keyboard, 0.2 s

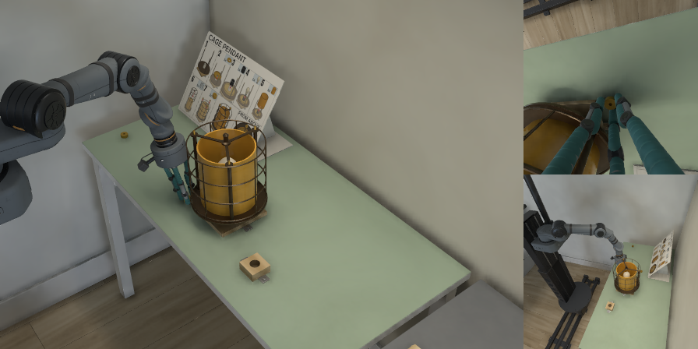R -233 1312 1515, 22 97 -7, -91 23 34, 24. Base. Camera 1333, 0 63 78, 100 1 0

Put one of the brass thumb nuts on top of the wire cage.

> a4 r18 w1 x10
